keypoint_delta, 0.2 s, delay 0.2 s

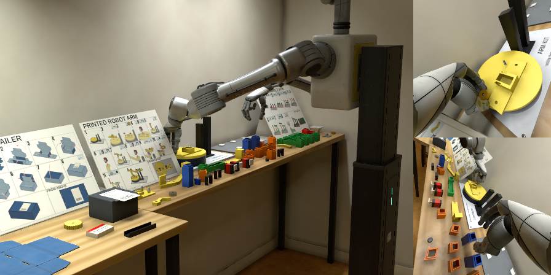R 228 412 2550, 0 100 0, -97 0 -22, 43, tips 14 21 134, 26 80 135, 7 80 135, -11 43 71. L -145 519 2324, -1 100 -2, 41 -1 -91, 24, tips 15 -31 134, 25 -72 135, 6 -71 136, -11 -43 68. Base. Camera 604, 0 20 98, 100 0 0

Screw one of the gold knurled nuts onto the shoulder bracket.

R500500501505500500496500498t500500500i500500500m500501500r500500500 L499499499498500524508499484t501484495i499508498m500507497r500500500 B500500500
